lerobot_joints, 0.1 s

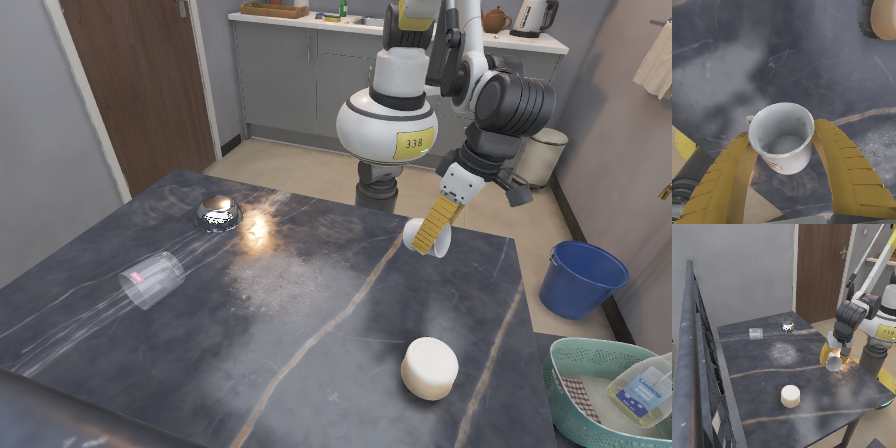R joints 26 51 135 -10 98 -49, 553 -299 814, -20 -9 -98, 38 -92 1, 64. Torso joints 77. Camera 882 -699 1201, -68 41 -61, 48 88 5
{"j1.pos": 25.6, "j2.pos": 50.9, "j3.pos": 134.5, "j4.pos": -9.8, "j5.pos": 97.9, "j6.pos": -48.5, "grip.pos": 57, "t1.pos": 76.5}

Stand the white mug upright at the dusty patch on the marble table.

{"j1.pos": 30.1, "j2.pos": 47.7, "j3.pos": 136.3, "j4.pos": -5.5, "j5.pos": 90.0, "j6.pos": -47.5, "grip.pos": 49, "t1.pos": 76.5}
